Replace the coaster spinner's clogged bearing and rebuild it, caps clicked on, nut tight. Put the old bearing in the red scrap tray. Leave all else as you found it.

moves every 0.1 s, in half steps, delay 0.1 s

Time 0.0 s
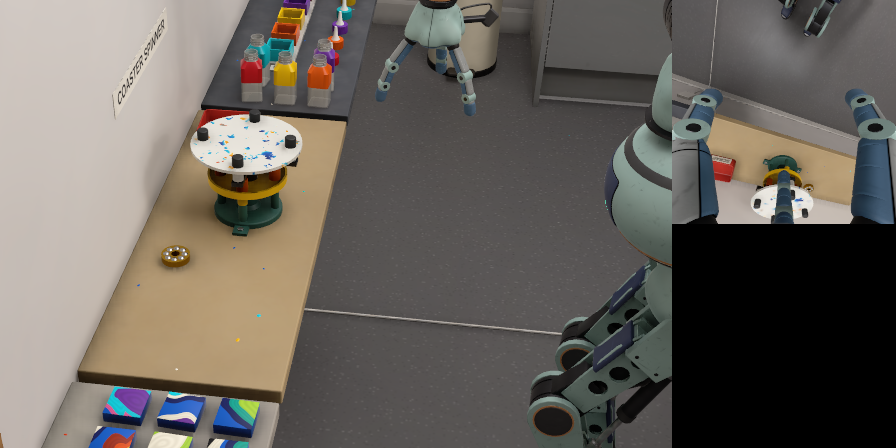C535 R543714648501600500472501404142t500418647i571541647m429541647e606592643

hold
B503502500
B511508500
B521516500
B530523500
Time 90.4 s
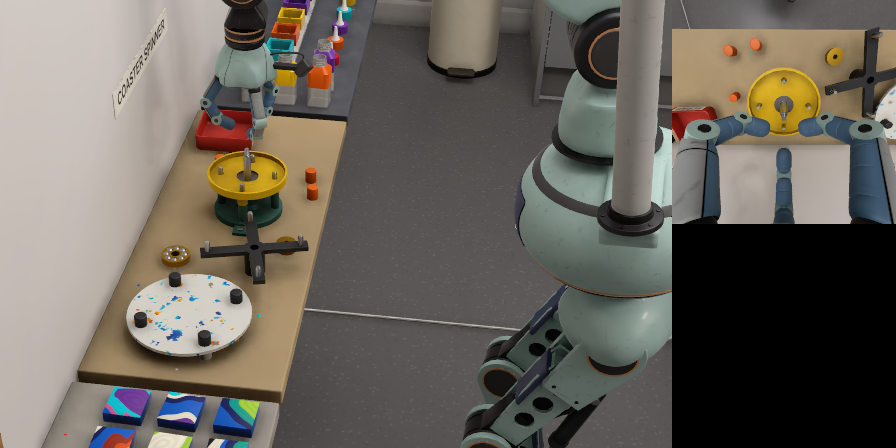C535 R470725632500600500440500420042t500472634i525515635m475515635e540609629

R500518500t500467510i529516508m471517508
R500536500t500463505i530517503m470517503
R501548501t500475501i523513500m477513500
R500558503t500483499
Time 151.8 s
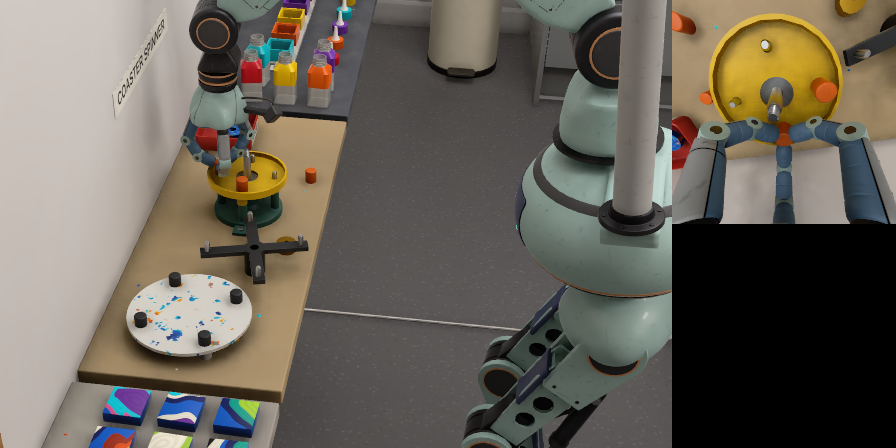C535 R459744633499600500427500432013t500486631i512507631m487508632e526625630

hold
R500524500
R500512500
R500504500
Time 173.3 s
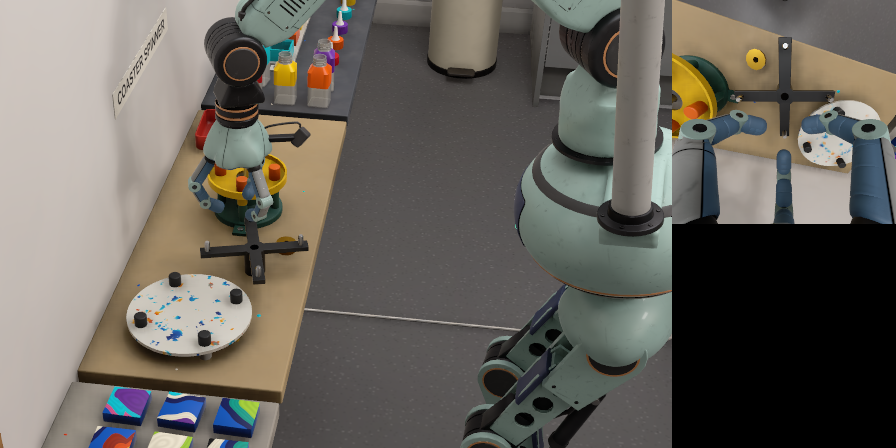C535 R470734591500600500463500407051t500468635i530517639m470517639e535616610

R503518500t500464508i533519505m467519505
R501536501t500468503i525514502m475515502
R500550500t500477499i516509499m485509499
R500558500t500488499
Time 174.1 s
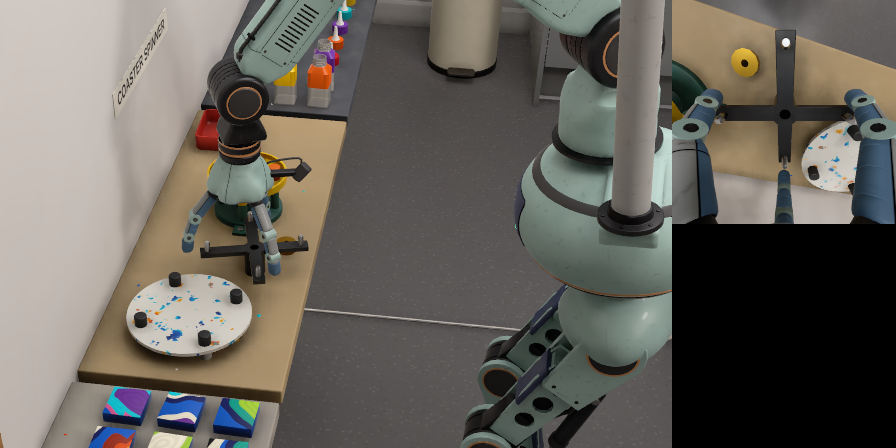C535 R471750590500600500464500407142t500419647i570540646m431540647e529623608

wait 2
R500500500
hold
Rt500506500i494497500m505497500
Rt500512500i489494500m511494500
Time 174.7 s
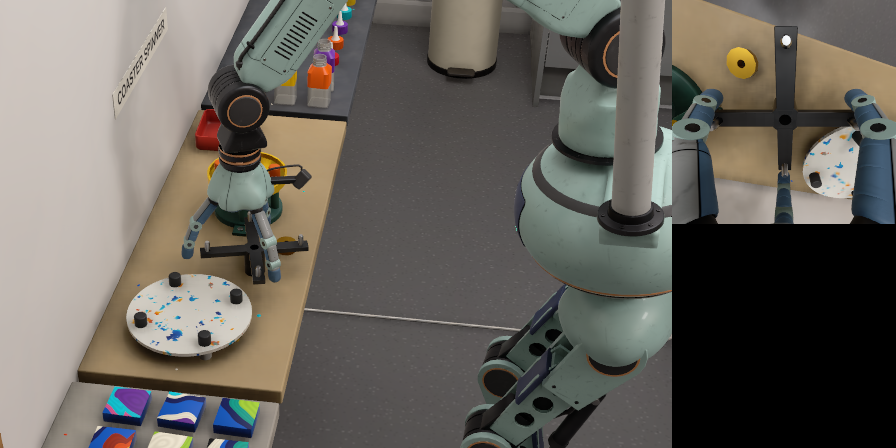C535 R471752590500600500464500407142t500419647i570540646m430540647e527625608

Rt500511500i489494500m510494500
Rt500509500i490494500m510495500
Rt500506500i490494500m506497500
Rt500506500i501501500m499501500
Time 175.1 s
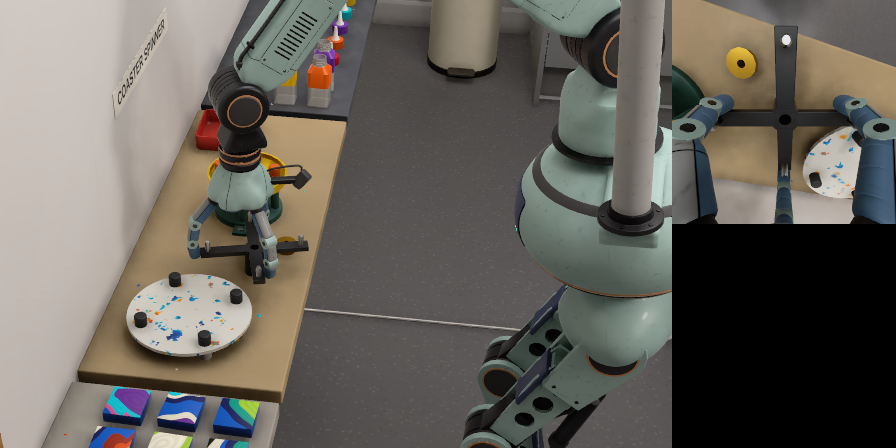C535 R471752590500600500464500407121t500431647i559533647m440534647e527625608

Rt500507499
Rt500508499
Rt500499501i491495501m510493502
Rt500501502i483491501m518489502
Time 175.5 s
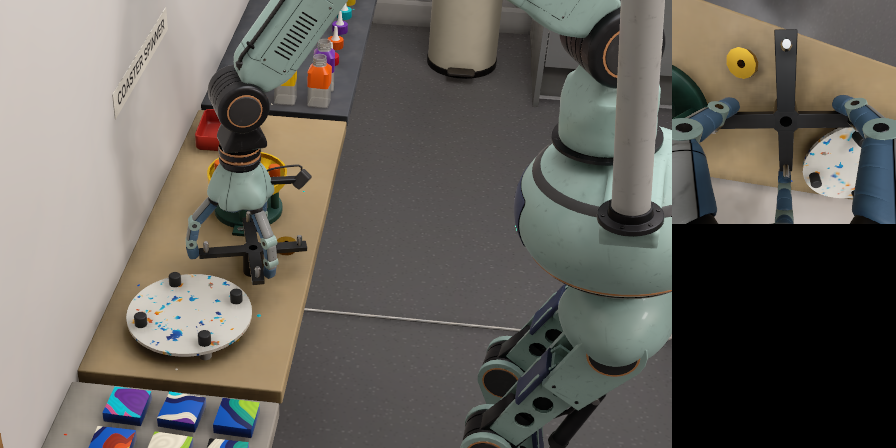C535 R471752590500600500464500407119t500438646i559534647m438537646e527625608

R500496500t500507502i479489500m523486502
R500476500t500510501i483493500m521490501
R500452503500502503500i485497500
R499426520500504503500i485499500m520491501
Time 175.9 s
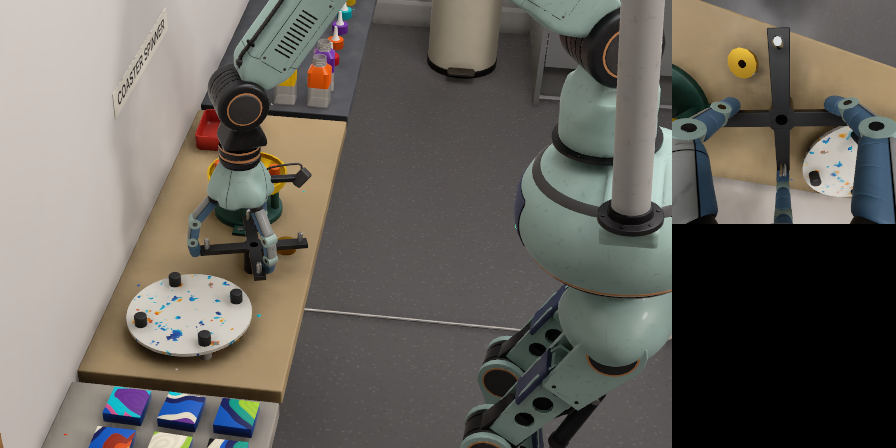C535 R471750590500600500464500407111t500438648i554526647m440533647e528624608

R498414537500506500500i484500500
R495412556499510499500
R494426571499514499500m520489502
R492434583501516499500i484499500
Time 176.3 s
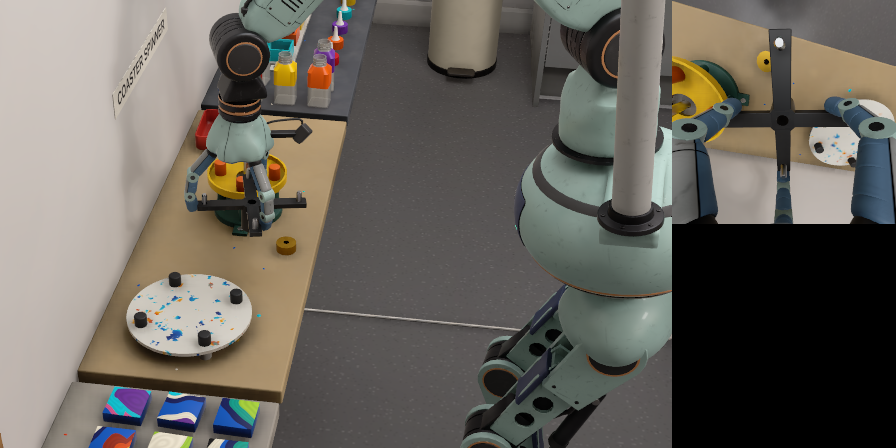C535 R470733598499600499459499409111t500439648i553528647m439534646e536614614

R490444587501516499500t499506500
R490452593500516500500t499506500i484500500
R492462594500518500500t499506500
R492472589501516499500t499506500
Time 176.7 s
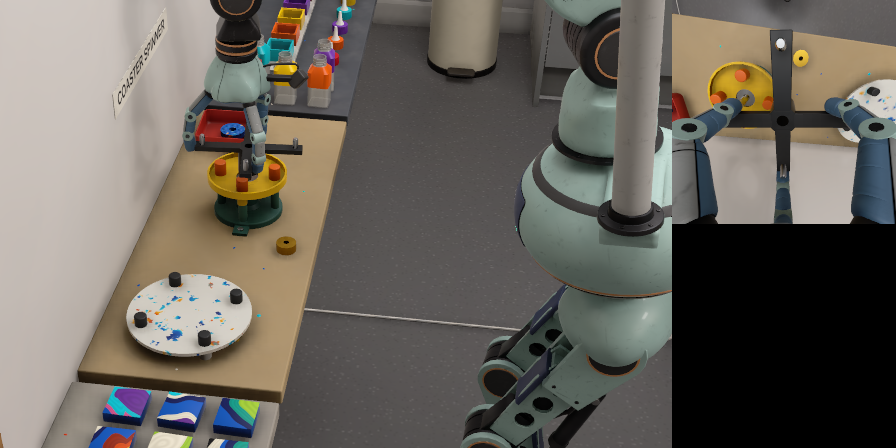C535 R468721616499600499448499414111t500439648i552529647m438534646e540608623

R493484572501514499500
R494504546
R498520518t499505501
R498518504501502501500
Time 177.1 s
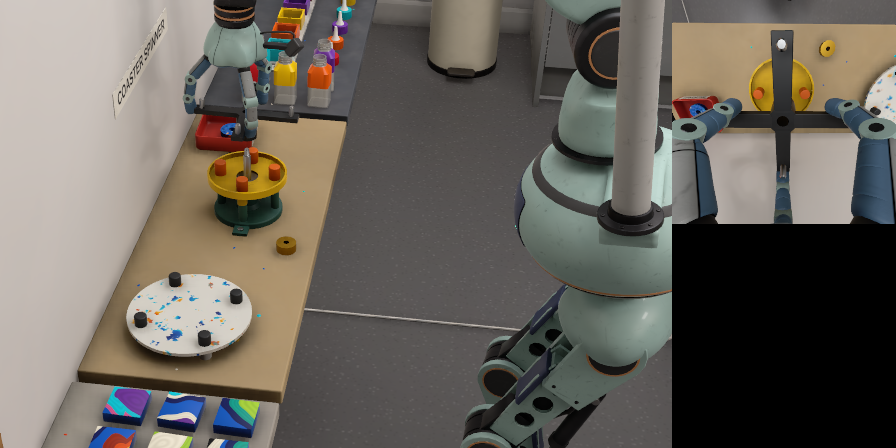C535 R467717632500600499440499420111t500439648i552529647m438534646e541608629

Rt499505500
R501500499500500500500t499505500i485500500
Rt499505500
R500500500t499505500i486500500m522490502
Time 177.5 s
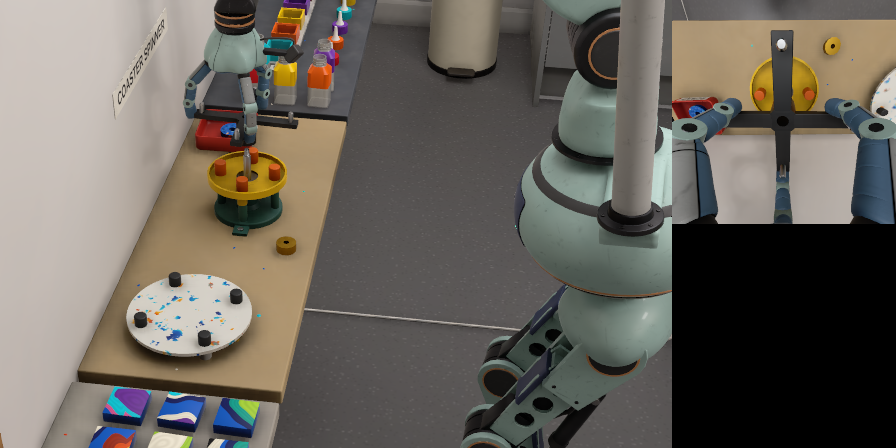C535 R466720633499600500439499421111t500439648i552529647m438533646e540609629

Rt499505500
R500506497t499504500
R500514494t499504500i485500500
R500524494t499504500i485501500
R500534497t499504501
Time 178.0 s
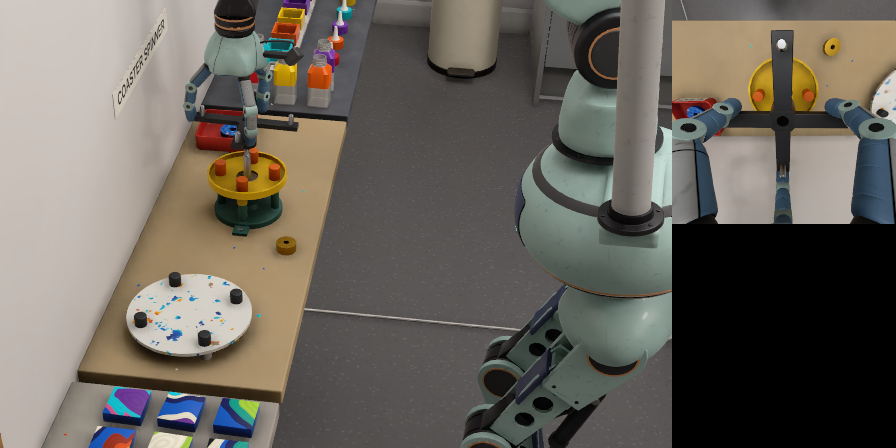C535 R466721632499600500439499420111t500439648i552529647m438533646e539610629

R500546500t499504501
R499554501t500507501i485492500
R500554500m522490502
R500548500
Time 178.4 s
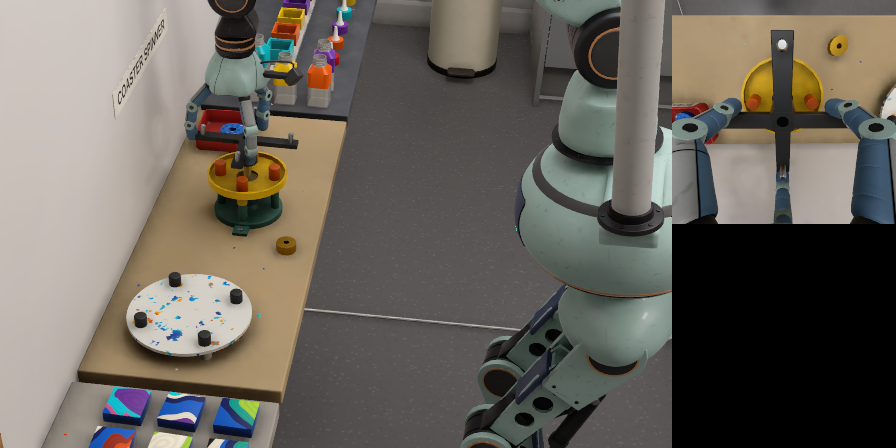C535 R467731632500600500439500420111t500439648i552529647m438533646e535614629

R500528500t500506500i485497500
Ri486499500m521489502
Ri486500500
Ri485500500m520488502
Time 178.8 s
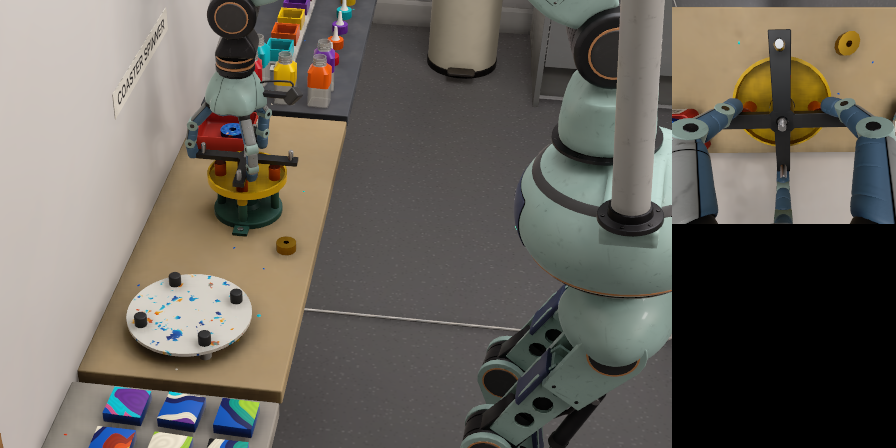C535 R466737632499600500439499420108t500440648i551525647m439534646e533617629

Rt500504501i486499500
Rt500501501i491502501m516491503
Rt500493501i503506502m507498503
Rt500485500i513511501m497505502
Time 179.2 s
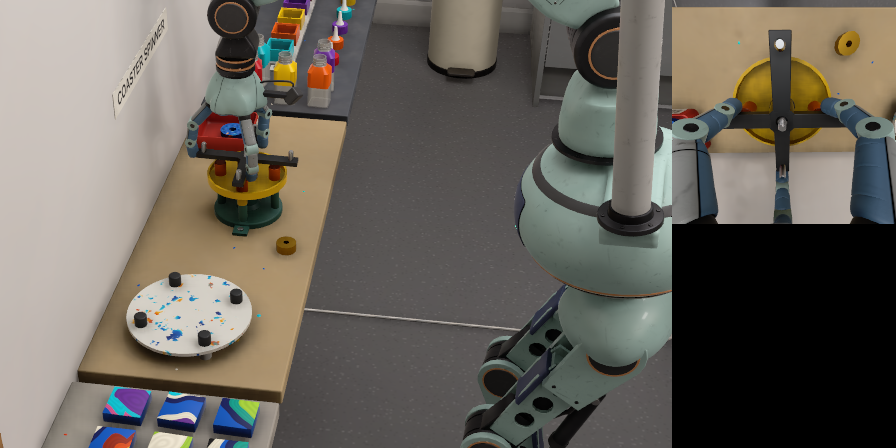C535 R466737632499600500439499420109t500439648i550525648m438533646e533617629

Rt500482498i516513499m496505501
Ri513510498m492507499
Rt500493498i509506497
Ri505503499
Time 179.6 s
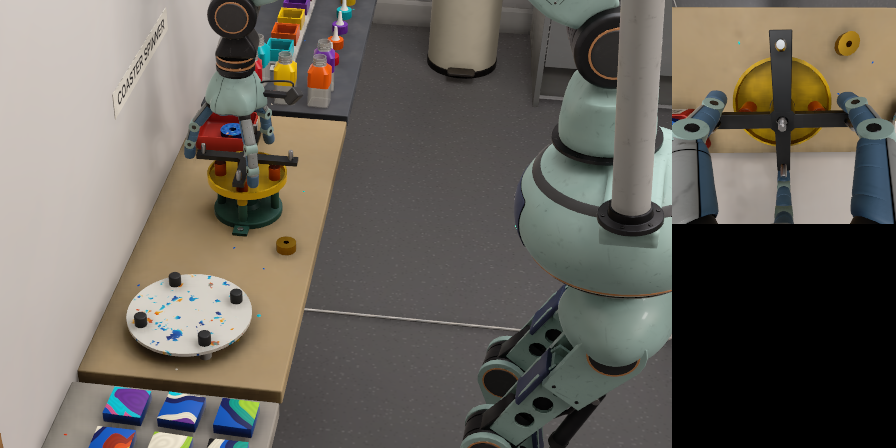C535 R466737632499600500439499420139t500421647i566538648m433539648e533617629

Ri503502499
R500496500
R500478500
R500458500
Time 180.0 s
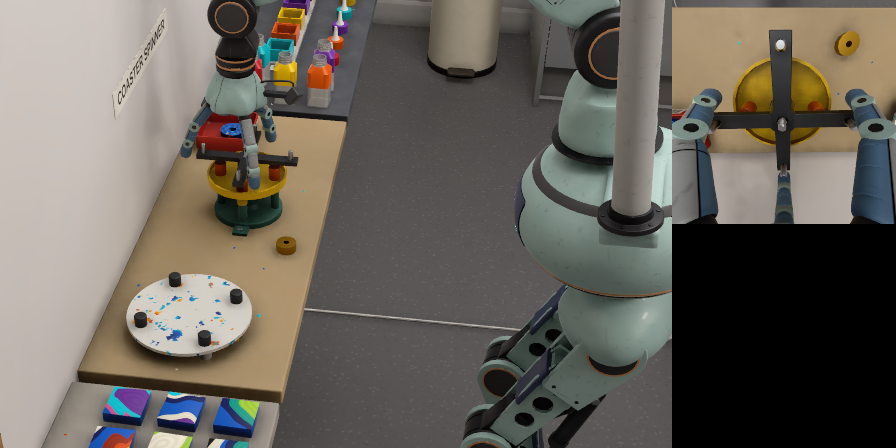C535 R466737632499600500439499420142t500418646i571541647m429541647e533616629

R500454500
R500466500
R500480500
hold
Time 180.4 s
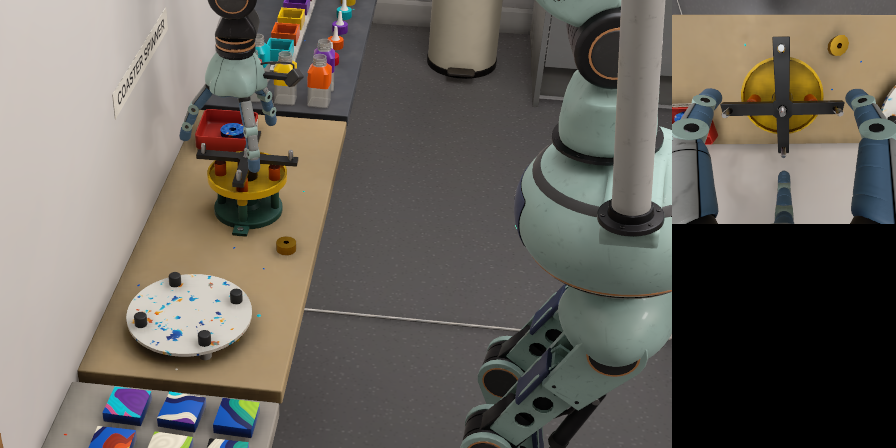C535 R467729632499600500439499420142t500418646i571541646m429541647e536613629

hold
hold
R515494481500494500500t500513500i489494500m510494500
R532486458500488500500
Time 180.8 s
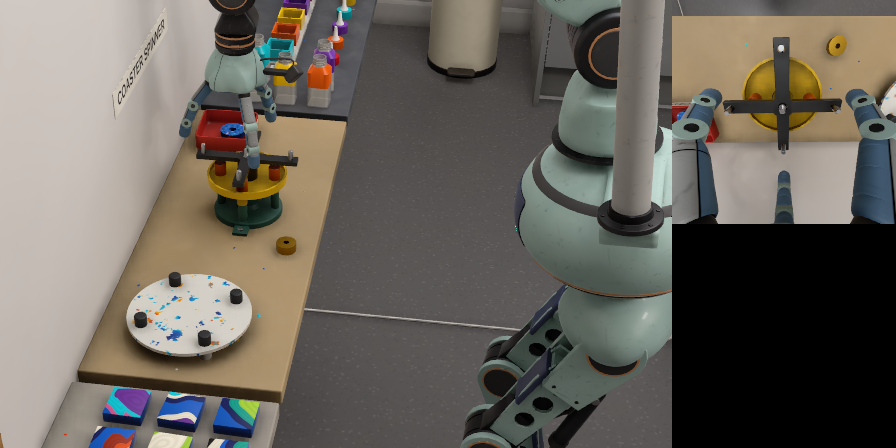C535 R467728631499600500440499420142t500418646i570541647m429541647e537612629

R547484438501484499500t500511500i490494500m509495500
R556486427501480499500t500507500i491494500m508495499
R559498422500478500500t500505500i490494500m509495500
R557514423500478500500t500505500i490494500m509495500
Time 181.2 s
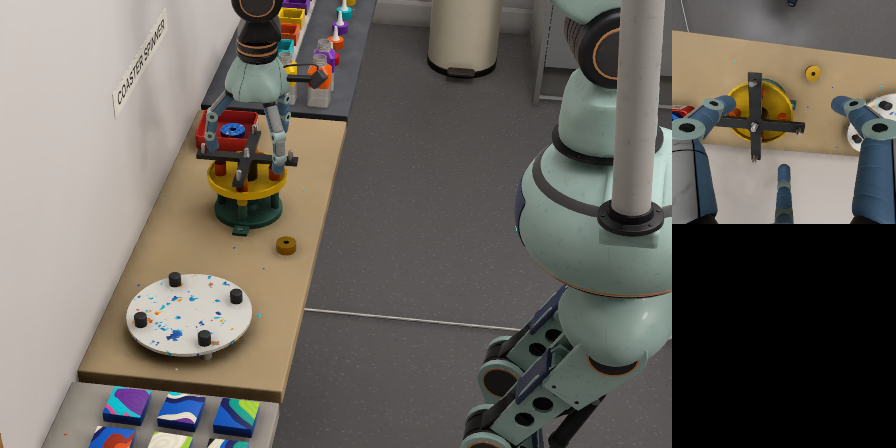C535 R477725618499600501451500413115t500434647i556532647m443533647e543606624

R548538434499482499500t500505500i490494500m510494500
R535560449499486499500t500507500i490494500m509494500
R518580472t500508500i490494500m509494500
R506588489t500509500i490494500m510494500
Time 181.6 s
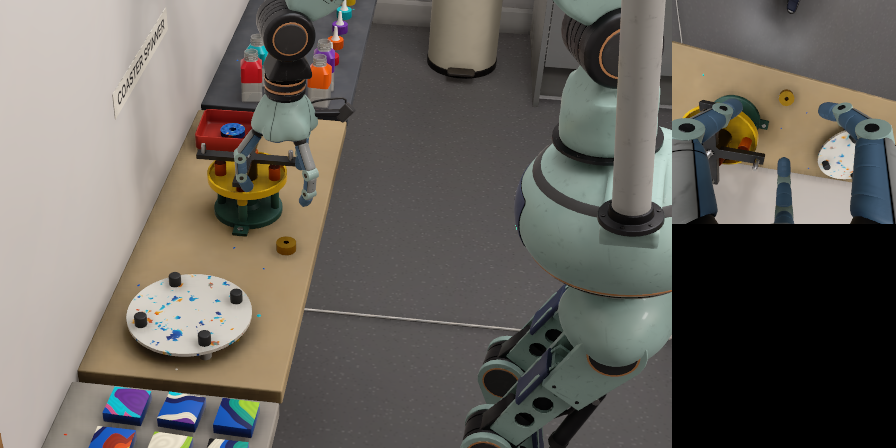C535 R486734605499600500462500408092t500441647i543525647m454526647e544605618

R503582497t500508500i490494500m510494500
R500560500500498500500t500508500i489494500m511494500
R499534501t500510500i489494500m511494500
Rt500512500i495497500m510494500
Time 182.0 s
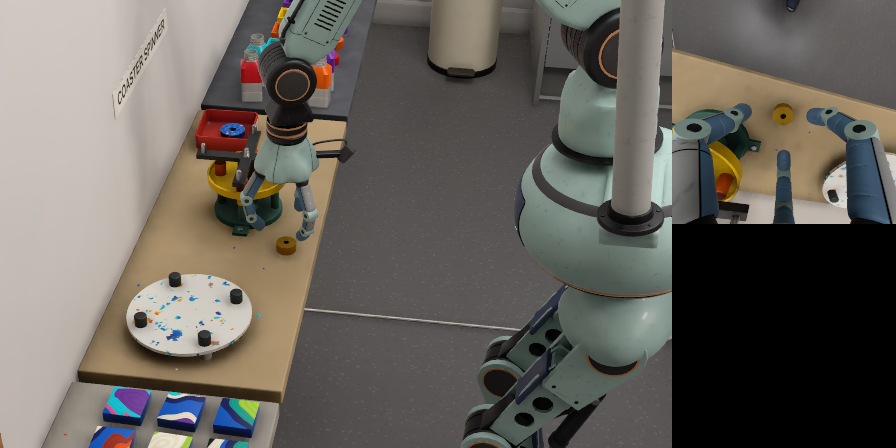C535 R487750604500600500463500407066t500452647i531518647m466519647e535614616

R501500501t500512500i496498500m505497500
Rt500513500m504498500
R500500500t500502499i495497498m505498498
Rt500505498i491495497m510495497
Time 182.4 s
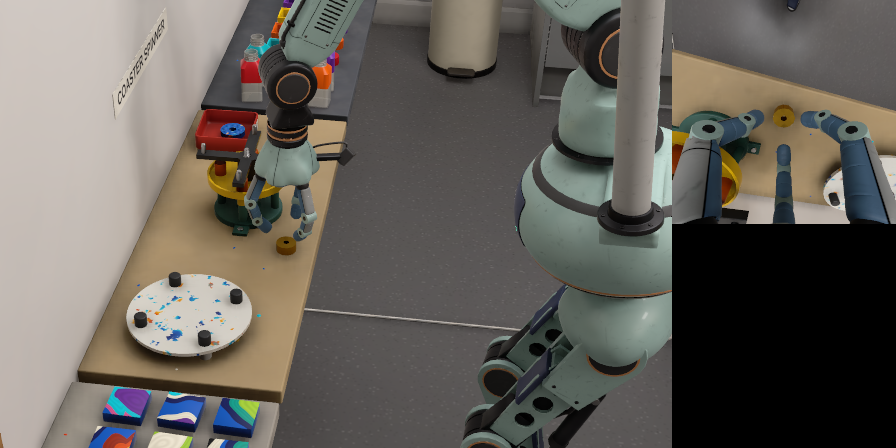C535 R487750605500600500463500407046t500467647i526515647m474515647e534615616

Rt500503499i497498499m503498499
Rt500509498i494497498m506496498
R500504500t500511497i491495496m509494496
R500520500t500500502i505503502m495503502
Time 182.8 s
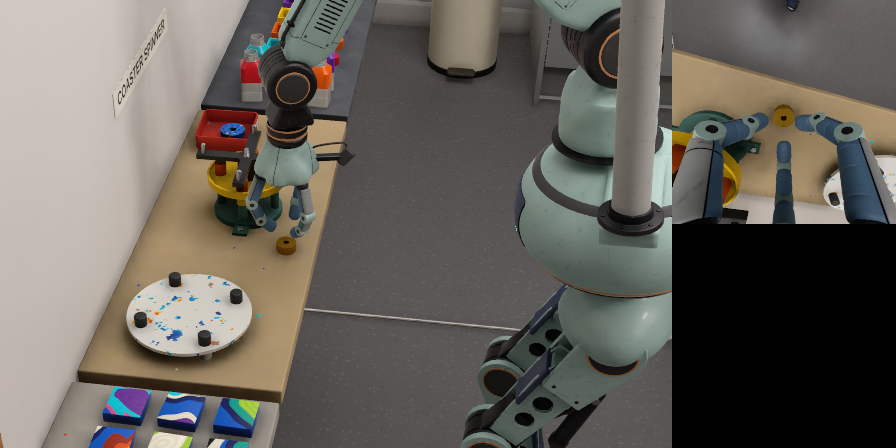C535 R487750604500600500463500407031t500473645i519511644m481511644e534615616

R497538500500502500500t500496502
R497542500
R500534500
R501520501
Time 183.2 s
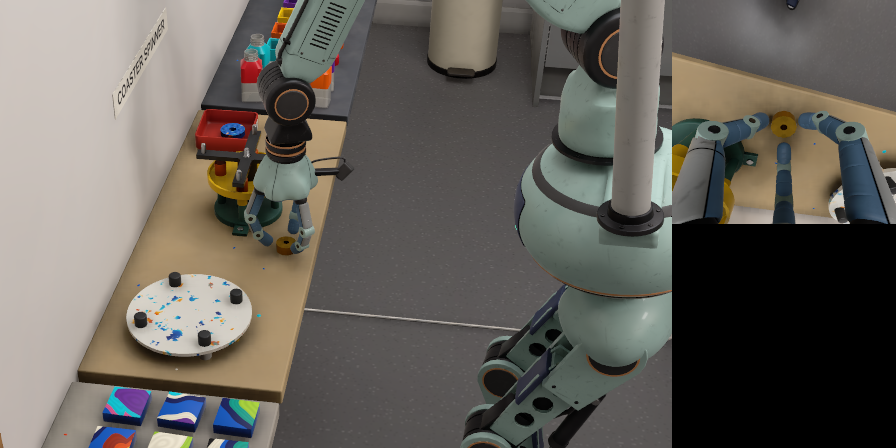C535 R487758604500600500462500407040t500472646i524514647m476514647e531619615

R500506500
hold
hold
Rt500505501i495497500m506497500
Rt500511501i489494500m511494500
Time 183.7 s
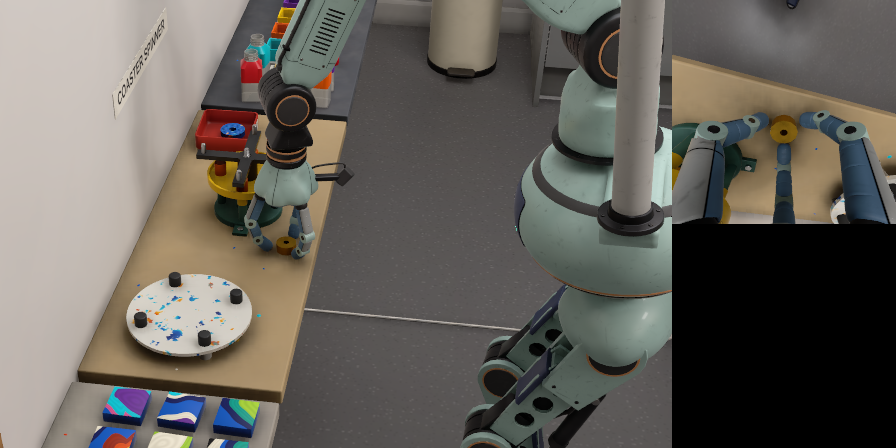C535 R487759604500600500462500407041t500472646i525514647m475514647e530621615

Rt500512500i489494500m510494500
Rt500504498i495497498m505497498
Rt500506496i491494494m509494494
Rt500511493i485490490m516491490
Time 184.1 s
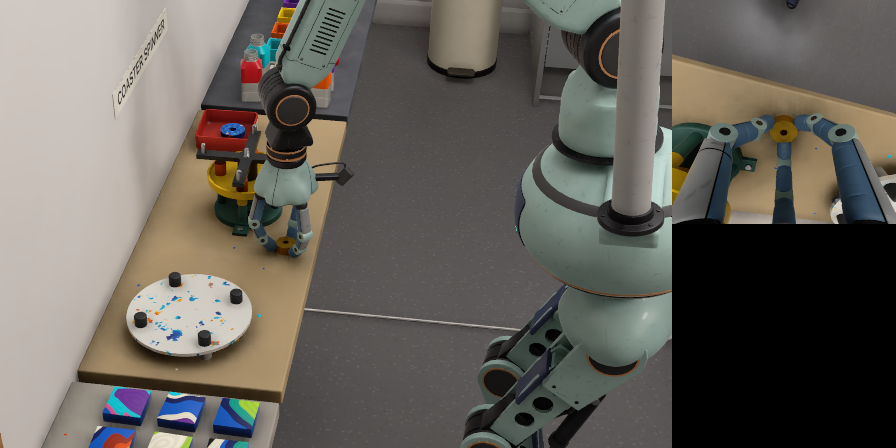C535 R487759604500600500462500407027t500478647i519511647m482511647e530621615

R500496500t500514493i483490490m518490490
R500476500
R500450500m516490491
R500424503499498501500
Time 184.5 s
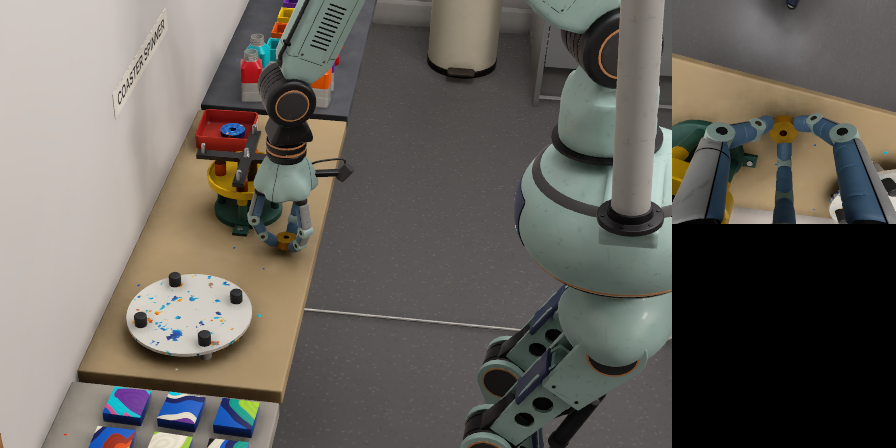C535 R487756604500600500462500408025t500479646i518510646m483510646e531619615

R498408510500496500500t500514494i483490491
R488406525500488500500
R477410540500480500500
R468428557500474500500
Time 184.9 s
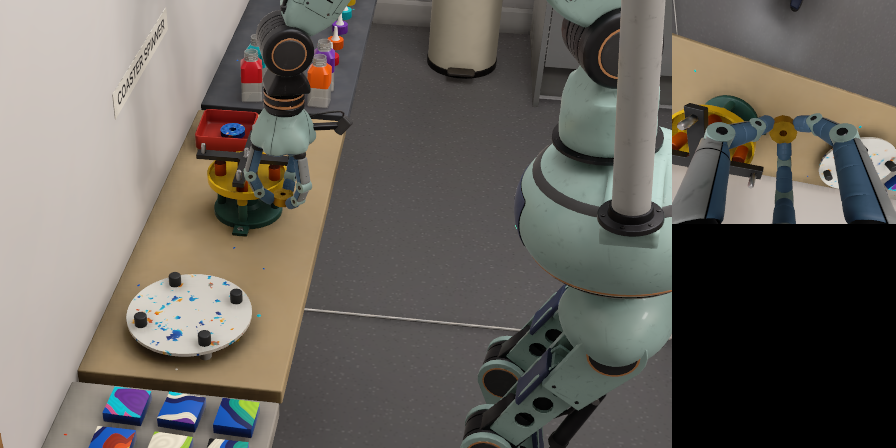C535 R485737608499600500468499405025t500479646i518510646m483510646e540608618

R459440568500470500500
R457456572501468499500
R457468572501466499500
R462484562500470500500
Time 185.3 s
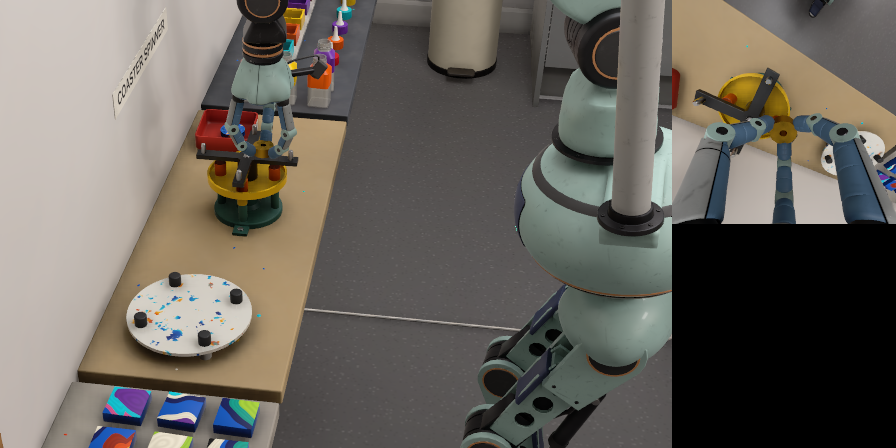C535 R476725622500600499490499401025t500479646i518510646m483510646e544605624

R468498551501476501500
R480514532501486501500
R492524512501494501500
R498518504i483489491m516489491
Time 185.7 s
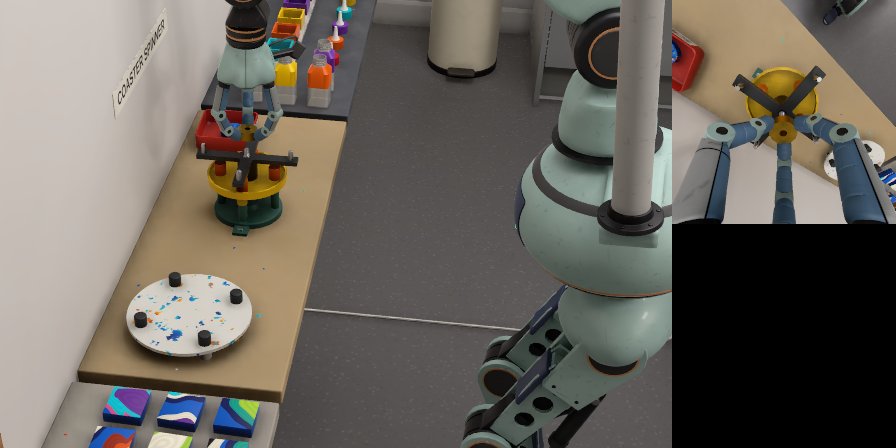C535 R471726631500600499505499400025t500479646i518510646m483510646e540609629

hold
hold
hold
R499510496
R499520496501500499500
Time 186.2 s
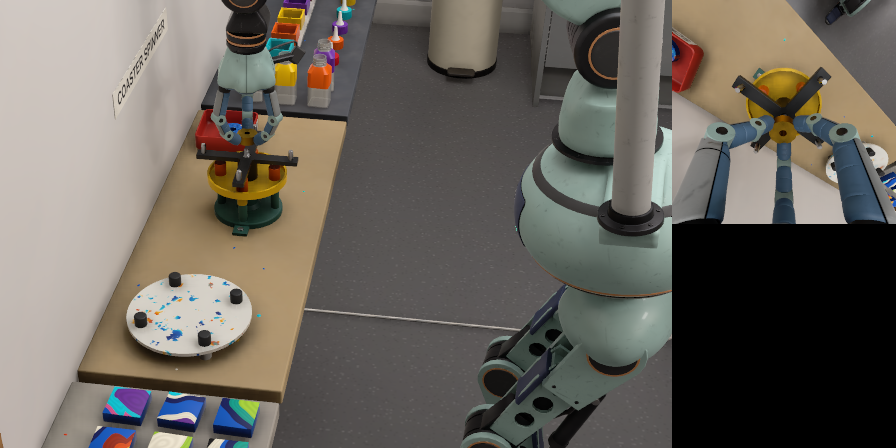C535 R471727632499600500505500400025t500479646i518510646m483510646e539610629

R500524497
R499520499
R500512500
hold
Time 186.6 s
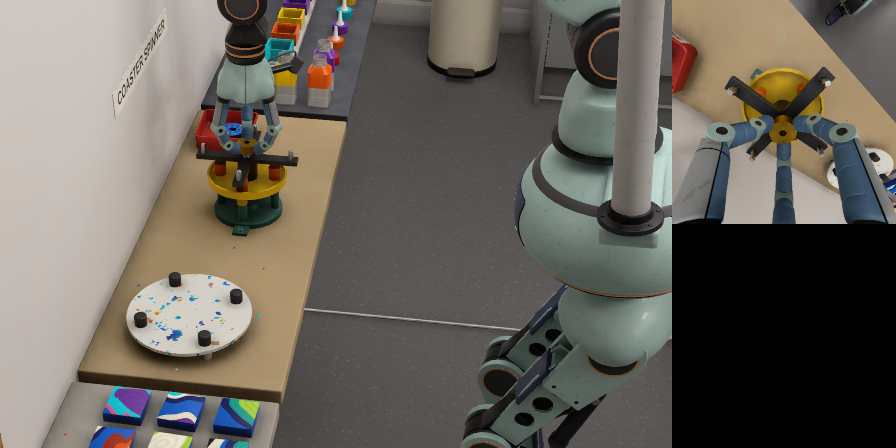C535 R470732631500600500505500400025t500479646i517510646m483510646e537612629

hold
hold
hold
R500500500499512499500
R501500501499524499500
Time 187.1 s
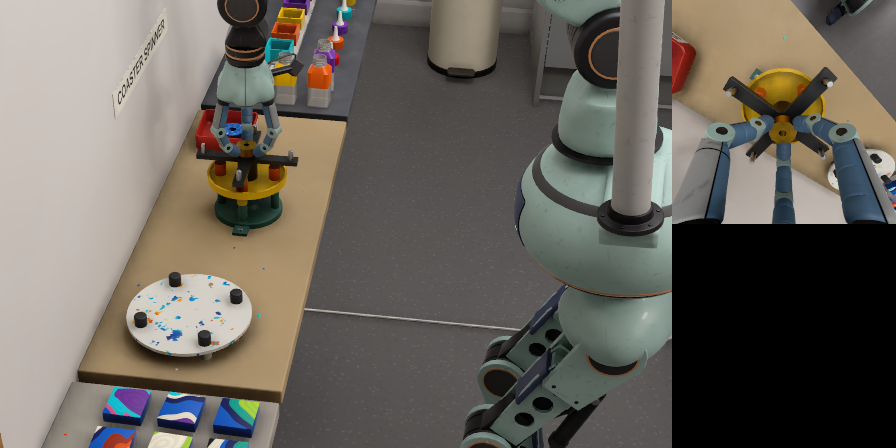C535 R470732631500600500504500400024t500479646i517510646m483509646e537612629

R501500501500542500500
R501500501500562500500
R501500501499582501500
R501500501497594500500
